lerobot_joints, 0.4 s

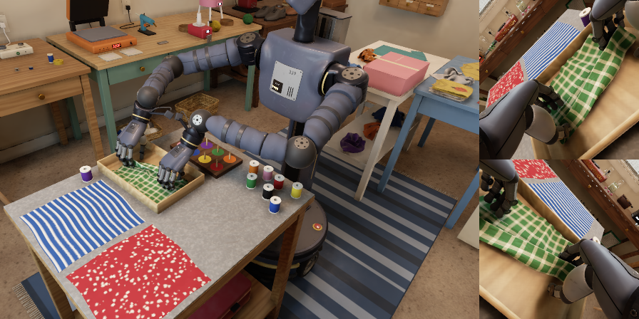R joints 65 46 -68 92 56 -60 30, 632 -212 801, 0 0 -100, 96 28 0, 37, tips 15 22 124, 21 73 125, 4 75 125, -13 72 122, -27 74 109. L joints 71 10 -79 83 38 -80 67, 605 -44 801, -1 0 -100, -100 9 1, 35, tips 15 -22 124, 21 -72 125, 4 -72 125, -13 -70 122, -28 -72 109. Torso joints 574. Base. Camera 1101 669 1525, -61 -53 -59, -69 72 7
{"right_j1.pos": 64.8, "right_j2.pos": 45.8, "right_j3.pos": -68.2, "right_j4.pos": 91.6, "right_j5.pos": 55.5, "right_j6.pos": -60.4, "right_j7.pos": 29.6, "right_grip.pos": 38, "right_thumb_x.pos": 14.9, "right_thumb_y.pos": 22.0, "right_thumb_z.pos": 124.3, "right_index_x.pos": 20.9, "right_index_y.pos": 72.8, "right_index_z.pos": 125.3, "right_middle_x.pos": 4.1, "right_middle_y.pos": 74.6, "right_middle_z.pos": 125.5, "right_ring_x.pos": -12.8, "right_ring_y.pos": 72.3, "right_ring_z.pos": 121.6, "right_little_x.pos": -26.9, "right_little_y.pos": 74.3, "right_little_z.pos": 109.5, "left_j1.pos": 71.3, "left_j2.pos": 10.4, "left_j3.pos": -79.3, "left_j4.pos": 83.3, "left_j5.pos": 37.6, "left_j6.pos": -79.5, "left_j7.pos": 67.1, "left_grip.pos": 36, "left_thumb_x.pos": 15.5, "left_thumb_y.pos": -22.2, "left_thumb_z.pos": 124.1, "left_index_x.pos": 21.2, "left_index_y.pos": -71.6, "left_index_z.pos": 125.1, "left_middle_x.pos": 4.0, "left_middle_y.pos": -72.1, "left_middle_z.pos": 125.1, "left_ring_x.pos": -12.8, "left_ring_y.pos": -70.0, "left_ring_z.pos": 121.6, "left_little_x.pos": -27.5, "left_little_y.pos": -72.2, "left_little_z.pos": 109.4, "t1.pos": 573.9, "forward.pos": 0.0, "left.pos": 0.0, "turn_left.pos": 0.0}

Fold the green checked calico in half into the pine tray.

{"right_j1.pos": 64.8, "right_j2.pos": 45.7, "right_j3.pos": -68.2, "right_j4.pos": 91.3, "right_j5.pos": 55.7, "right_j6.pos": -60.5, "right_j7.pos": 29.4, "right_grip.pos": 36, "right_thumb_x.pos": 15.0, "right_thumb_y.pos": 21.9, "right_thumb_z.pos": 124.3, "right_index_x.pos": 20.9, "right_index_y.pos": 71.4, "right_index_z.pos": 125.5, "right_middle_x.pos": 4.1, "right_middle_y.pos": 70.9, "right_middle_z.pos": 125.4, "right_ring_x.pos": -12.8, "right_ring_y.pos": 72.4, "right_ring_z.pos": 121.6, "right_little_x.pos": -27.0, "right_little_y.pos": 74.4, "right_little_z.pos": 109.5, "left_j1.pos": 71.1, "left_j2.pos": 10.4, "left_j3.pos": -79.4, "left_j4.pos": 83.1, "left_j5.pos": 37.4, "left_j6.pos": -79.3, "left_j7.pos": 67.1, "left_grip.pos": 42, "left_thumb_x.pos": 14.9, "left_thumb_y.pos": -18.9, "left_thumb_z.pos": 124.5, "left_index_x.pos": 21.2, "left_index_y.pos": -73.0, "left_index_z.pos": 125.1, "left_middle_x.pos": 4.0, "left_middle_y.pos": -73.9, "left_middle_z.pos": 125.1, "left_ring_x.pos": -12.8, "left_ring_y.pos": -74.6, "left_ring_z.pos": 121.6, "left_little_x.pos": -27.5, "left_little_y.pos": -76.6, "left_little_z.pos": 109.4, "t1.pos": 573.8, "forward.pos": 0.0, "left.pos": 0.0, "turn_left.pos": 0.0}
